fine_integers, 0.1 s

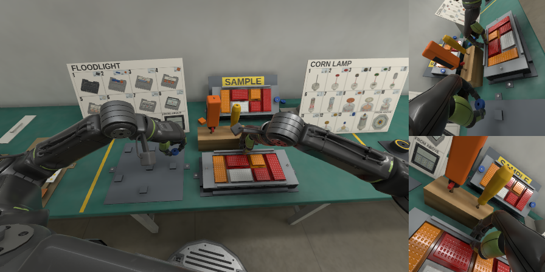R 461 -53 56, -9 9 -99, 97 22 -7, 2, tips 15 39 124, 23 56 125, 6 56 125, -10 43 56, -22 42 51. L 381 178 91, 9 10 -99, -70 71 1, 9, tips 16 -31 124, 16 -64 125, 6 -45 63, -10 -43 56, -22 -41 51. Base. Head 12 48. Camera 99 17 510, 65 14 -74, 21 -98 0
46060,-5317,5613,-18822,-23557,-211,187,1504,3898,12395,2332,5556,12499,639,5613,12535,-1036,4297,5574,-2198,4183,5056,38103,17844,9055,-11466,27959,862,851,1580,-3072,12404,1621,-6379,12507,646,-4466,6260,-1007,-4340,5586,-2174,-4133,5109,0,0,0,2104,8388

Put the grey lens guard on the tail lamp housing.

46079,-5355,5665,-18847,-23589,-276,0,1503,3894,12397,2332,5608,12500,634,5665,12536,-1011,4240,5600,-2146,4137,5140,37469,14990,8676,-10480,28347,778,0,1800,-5078,11703,1905,-4283,11710,644,-4472,6258,-1020,-4369,5559,-2104,-4047,5192,1,0,-1,2110,8386
